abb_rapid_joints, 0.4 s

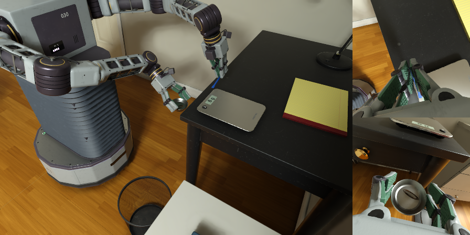R joints 87 3 -105 87 -148 82 -76, 647 124 687, 81 -7 -58, -10 -99 -2, 77. L joints 99 25 -92 60 75 -93 122, 772 240 831, 24 27 -93, 97 -6 23, 7. Torso joints 85. Camera 1074 -564 1335, -40 62 -67, 84 55 1
T_ROB_R: MoveAbsJ [86.7,2.5,-104.9,87.0,-148.3,81.6,-75.8], vmax, fine, tool0;
T_ROB_R: g_MoveTo 77.2;
T_ROB_L: MoveAbsJ [98.8,25.3,-91.7,60.0,74.9,-92.8,121.7], vmax, fine, tool0;
T_ROB_L: g_MoveTo 7.1;
Set_torso [84.6];

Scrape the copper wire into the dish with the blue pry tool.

T_ROB_R: MoveAbsJ [81.9,4.4,-104.1,86.2,-143.5,90.5,-67.3], vmax, fine, tool0;
T_ROB_R: g_MoveTo 67.8;
T_ROB_L: MoveAbsJ [95.8,26.4,-88.5,49.8,70.6,-74.6,112.8], vmax, fine, tool0;
T_ROB_L: g_MoveTo 7.9;
